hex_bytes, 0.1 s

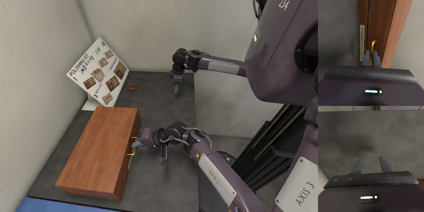R 69 619 706, -8 100 1, -6 1 -100, 50. L -125 593 315, -78 61 10, -61 -79 7, 10. Base. Camera 1508, -4 74 67, 100 5 0

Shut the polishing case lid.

8008008008008008008B98007F1807800800800EF6800800800
